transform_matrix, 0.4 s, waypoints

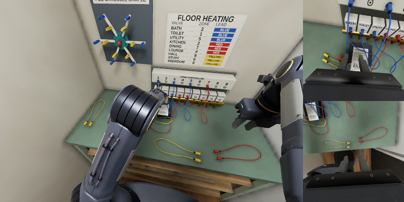R 345 -259 363, 15 0 -99, -1 -100 0, 32. L 624 65 163, 64 4 -77, 7 -100 0, 32. Base. Camera 54 14 708, 72 13 -69, 18 -98 0
right matrix: 0.989 -0.009 0.150 0.345 -0.009 -1.000 0.001 -0.259 0.150 -0.003 -0.989 0.363; gripper: 0.032
left matrix: 0.765 0.067 0.641 0.624 0.054 -0.998 0.040 0.065 0.642 0.004 -0.766 0.163; gripper: 0.032
base: 0.000 0.000 0.000

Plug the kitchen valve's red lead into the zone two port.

right matrix: 0.989 -0.009 0.150 0.345 -0.009 -1.000 -0.001 -0.259 0.150 -0.001 -0.989 0.363
left matrix: 0.792 0.101 0.602 0.617 0.081 -0.995 0.060 0.131 0.605 0.001 -0.796 0.094; gripper: 0.033
